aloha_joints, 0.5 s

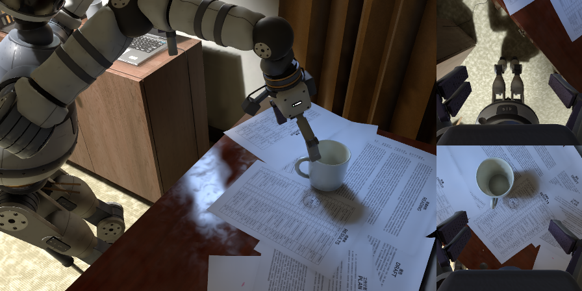R joints 148 -21 -58 75 66 -72 -48, 559 -300 180, 31 2 -95, 5 -100 0, 120. L joints 154 9 86 82 -48 -99 75, 343 -11 283, 0 0 -100, 0 -100 0, 120. Torso joints 385. Camera 297 -875 668, 13 77 -63, 98 -20 -4
[2.694, 0.154, 1.508, 1.424, -0.839, -1.729, 1.307, 1.00, 2.575, -0.362, -1.011, 1.306, 1.156, -1.262, -0.839, 1.00, 0.385]

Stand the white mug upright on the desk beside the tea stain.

[2.692, 0.155, 1.507, 1.425, -0.839, -1.728, 1.307, 1.00, 2.575, -0.290, -0.720, 1.201, 1.027, -0.982, -0.714, 1.00, 0.386]
